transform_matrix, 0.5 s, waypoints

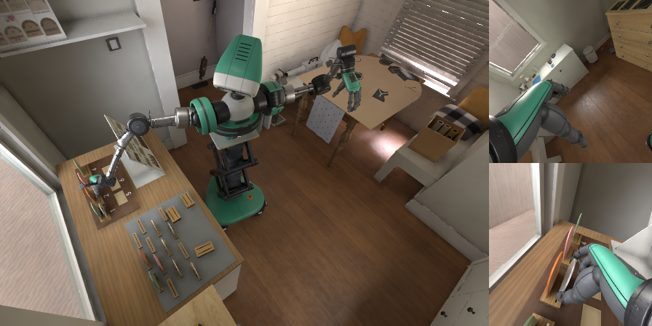R -25 -852 99, -1 -41 -91, -98 -16 9, 49, tips 15 3 124, 15 90 125, 6 44 67, -10 41 59, -22 40 54. L 343 392 591, 0 0 -100, -100 0 0, 96, tips 15 12 123, 21 -106 124, 4 -106 125, -13 -107 122, -28 -104 102. Base. Camera 922 -482 1268, -52 32 -79, 46 89 6
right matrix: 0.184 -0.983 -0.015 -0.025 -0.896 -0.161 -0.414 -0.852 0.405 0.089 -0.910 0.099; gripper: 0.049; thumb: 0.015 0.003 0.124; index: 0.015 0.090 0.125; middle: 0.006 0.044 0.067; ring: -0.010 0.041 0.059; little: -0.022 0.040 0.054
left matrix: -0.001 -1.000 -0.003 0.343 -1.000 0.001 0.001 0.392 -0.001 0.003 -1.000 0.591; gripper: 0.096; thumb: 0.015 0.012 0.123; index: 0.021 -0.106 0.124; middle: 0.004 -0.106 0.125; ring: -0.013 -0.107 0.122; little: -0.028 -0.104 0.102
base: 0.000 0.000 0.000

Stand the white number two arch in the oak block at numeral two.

right matrix: 0.192 -0.981 -0.011 -0.023 -0.889 -0.169 -0.426 -0.851 0.416 0.091 -0.905 0.089; gripper: 0.035; thumb: 0.015 0.009 0.125; index: 0.015 0.085 0.126; middle: 0.006 0.044 0.066; little: -0.021 0.039 0.055
left matrix: 0.001 -1.000 -0.002 0.343 -1.000 -0.001 0.000 0.392 0.000 0.002 -1.000 0.591
